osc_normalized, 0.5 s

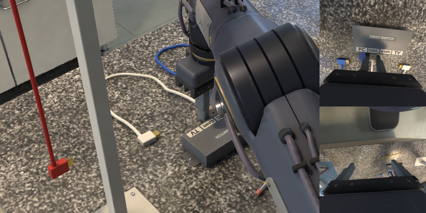R 392 -215 279, 0 0 -100, 0 100 0, 110. L 626 -57 21, 4 0 -100, -1 100 0, 19. Camera 114 400 641, 62 -43 -66, -61 -79 -6

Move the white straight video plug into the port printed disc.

[-0.006, 0.002, 0.002, 0.000, 0.000, 0.000, -1.00, -0.005, 0.001, 0.002, 0.002, -0.009, -0.002, 0.99]
